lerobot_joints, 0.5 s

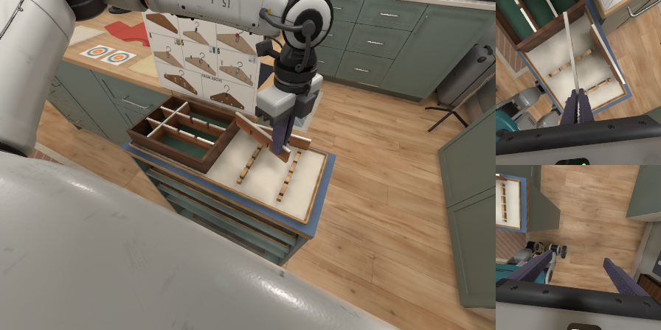R joints 5 124 22 107 131 -102 27, 320 -377 320, 0 0 -100, 0 -100 0, 128. L joints 112 27 -108 100 -72 79 -43, 442 94 119, 0 0 -100, 93 -38 0, 5. Torso joints 360. Base. Head 26 54. Camera 136 32 460, 53 26 -81, 43 -90 0
{"right_j1.pos": 4.7, "right_j2.pos": 123.5, "right_j3.pos": 22.0, "right_j4.pos": 107.0, "right_j5.pos": 131.0, "right_j6.pos": -102.1, "right_j7.pos": 26.9, "right_grip.pos": 100, "left_j1.pos": 112.1, "left_j2.pos": 26.8, "left_j3.pos": -107.9, "left_j4.pos": 100.5, "left_j5.pos": -71.8, "left_j6.pos": 79.3, "left_j7.pos": -43.4, "left_grip.pos": 4, "t1.pos": 360.4, "forward.pos": 0.0, "left.pos": 0.0, "turn_left.pos": 0.0, "pan.pos": 25.8, "tilt.pos": 53.9}

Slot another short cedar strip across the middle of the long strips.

{"right_j1.pos": 4.7, "right_j2.pos": 123.6, "right_j3.pos": 22.0, "right_j4.pos": 107.1, "right_j5.pos": 131.0, "right_j6.pos": -102.1, "right_j7.pos": 26.9, "right_grip.pos": 100, "left_j1.pos": 113.0, "left_j2.pos": 44.3, "left_j3.pos": -108.5, "left_j4.pos": 109.7, "left_j5.pos": -75.5, "left_j6.pos": 82.8, "left_j7.pos": -71.0, "left_grip.pos": 0, "t1.pos": 360.6, "forward.pos": 0.0, "left.pos": 0.0, "turn_left.pos": 0.0, "pan.pos": 25.6, "tilt.pos": 53.8}
